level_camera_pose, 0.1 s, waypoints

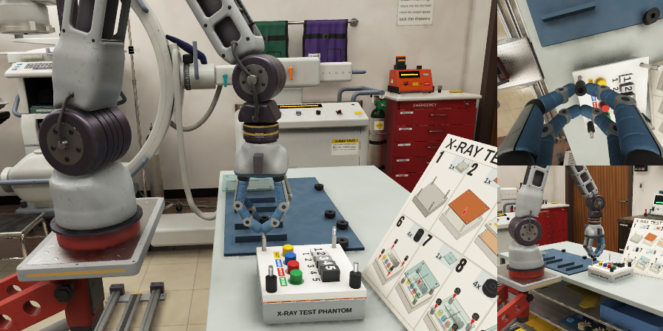R 17 285 665, 0 100 1, 99 0 -14, 11, tips 18 -12 147, 18 15 147, -18 6 144, -18 -5 144. Base. Camera 405, -1 26 97, 100 3 0
R504571416500600501599500486011t500500500i500500500m500500500r500500500 B500500500

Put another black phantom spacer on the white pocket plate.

R504574417500600501599500486000t500513495i500482492m500491495r500510496 B500499500
